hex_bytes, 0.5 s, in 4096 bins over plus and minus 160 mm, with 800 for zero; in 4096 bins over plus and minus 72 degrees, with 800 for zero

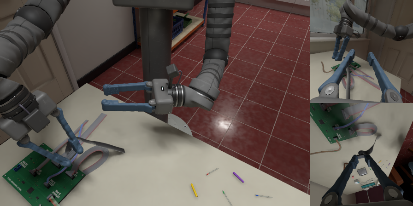R -206 442 267, 36 93 -10, 58 -14 80, 22. L -124 378 395, -99 -8 -11, -11 3 99, 44. Camera 593, -1 71 70, 100 1 0

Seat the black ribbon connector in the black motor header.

95AAB54A991E8B599CDD180185578587E78F7D8A52
